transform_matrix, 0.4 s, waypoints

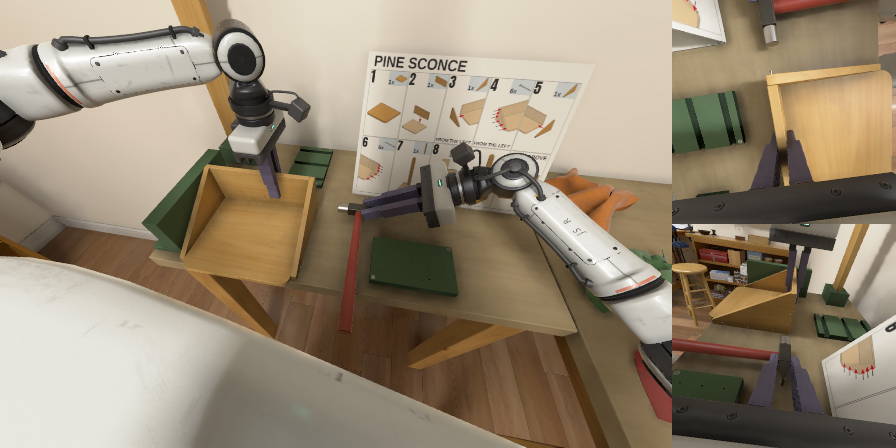R 483 72 37, -14 86 -49, 99 17 0, 20. L 450 284 56, 0 1 -100, -99 -17 0, 10. Base. Head 20 52. Camera 141 25 414, 58 21 -79, 34 -94 0
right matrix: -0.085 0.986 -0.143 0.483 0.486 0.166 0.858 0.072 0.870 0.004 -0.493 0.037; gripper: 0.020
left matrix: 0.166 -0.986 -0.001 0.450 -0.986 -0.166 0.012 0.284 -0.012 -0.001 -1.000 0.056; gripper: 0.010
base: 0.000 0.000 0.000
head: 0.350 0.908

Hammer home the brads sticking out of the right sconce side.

right matrix: -0.065 0.990 -0.125 0.495 0.491 0.141 0.860 0.051 0.869 -0.005 -0.495 0.081; gripper: 0.000
left matrix: 0.163 -0.987 0.007 0.450 -0.987 -0.162 0.007 0.284 -0.006 -0.009 -1.000 0.056; gripper: 0.000
head: 0.348 0.908
